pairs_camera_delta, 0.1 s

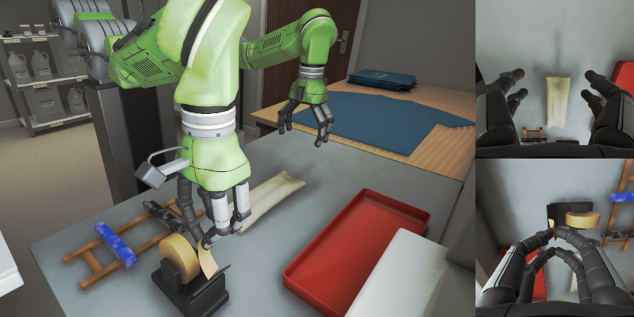R -33 99 386, 0 88 47, -73 -33 60, 0, tips 19 -6 148, 18 8 148, -18 6 147, -18 -4 147. L 176 -67 754, -1 88 48, 72 34 -60, 95, tips 19 55 146, 18 -56 146, -18 -55 147, -18 55 146. Base. Camera 425, 1 -88 -48

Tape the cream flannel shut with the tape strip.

R: position x=-4 y=-39 z=+6 rotation rx=+0.3 ry=-0.2 rz=+0.2 thumb thumb_x=+0 thumb_y=+21 thumb_z=-11 index index_x=+0 index_y=-29 index_z=-16 middle middle_x=+0 middle_y=-25 middle_z=-15 ring ring_x=+0 ring_y=+27 ring_z=-17 | L: position x=+0 y=+0 z=+0 rotation rx=-0.1 ry=+0.0 rz=+0.0 grip=+1 thumb thumb_x=+0 thumb_y=+0 thumb_z=+0 index index_x=+0 index_y=+0 index_z=+0 middle middle_x=+0 middle_y=-1 middle_z=+0 ring ring_x=+0 ring_y=+1 ring_z=+0 | base forward=+0 left=+0 turn_left=+0.0
